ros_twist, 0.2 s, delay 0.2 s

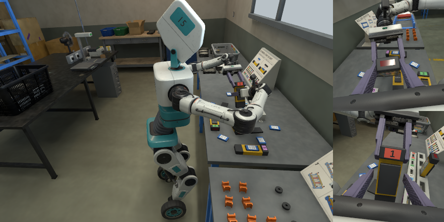R 481 -20 1030, 0 87 -49, 100 -1 0, 83. L 481 9 1078, 0 -90 -43, -100 -1 1, 59. Base. Camera -91 -1031 1595, 7 85 -53, 99 -12 -6

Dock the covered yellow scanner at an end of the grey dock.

right_twist: {linear: {x: 0.005, y: -0.109, z: 0.045}, angular: {x: -0.05, y: 0.01, z: 0.00}}
right_gripper: {position: 0.083}
left_twist: {linear: {x: 0.049, y: 0.109, z: -0.030}, angular: {x: 0.08, y: 0.06, z: 0.23}}
left_gripper: {position: 0.049}
cmd_vel: {linear: {x: 0.000, y: 0.000}, angular: {z: 0.00}}
